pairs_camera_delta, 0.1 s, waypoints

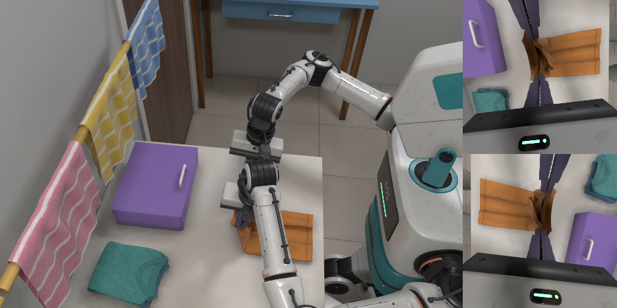R 39 89 1170, -17 77 62, -98 -19 -3, 2. L 25 175 1091, -13 51 85, 98 19 3, 3. Base. Camera 1054, 0 -67 -74

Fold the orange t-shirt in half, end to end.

R: position x=-1 y=+1 z=+1 rotation rx=+0.0 ry=+0.2 rz=-0.3 grip=-1 | L: position x=-1 y=+0 z=+2 rotation rx=-0.3 ry=+0.5 rz=-0.4 grip=-3 | base forward=+0 left=+0 turn_left=+0.0
